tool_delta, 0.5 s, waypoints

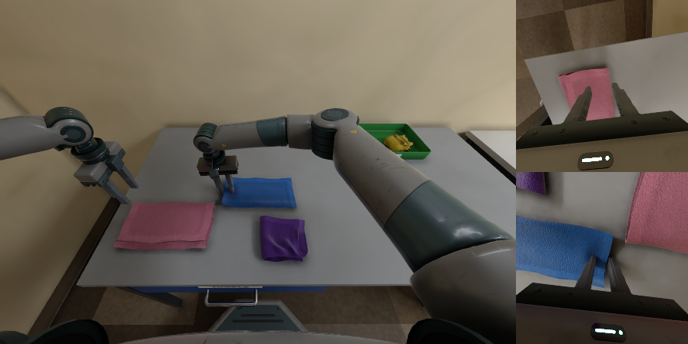R -121 605 433, 9 100 0, -100 9 0, 29. L -422 509 353, 0 100 0, 0 0 100, 51. Base. Head 0 49. Camera 1421, 0 75 66, 100 0 0

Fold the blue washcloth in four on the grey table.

R500495503503500500487 L500500500 B500500500
